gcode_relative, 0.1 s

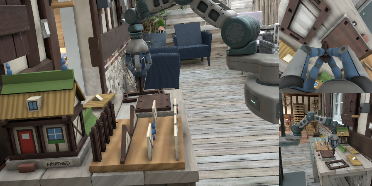R 563 -406 160, 1 3 -100, 3 100 3, 14, tips 0 -17 156, 17 0 156, 0 17 157, -17 0 157. Base. Camera 459 1105 460, 7 -96 -25, -99 -5 -10

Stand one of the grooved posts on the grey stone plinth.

G91 G1 X-0.2 Y0.0 Z-4.6 A0.0 B0.0 C0.3 S0.5
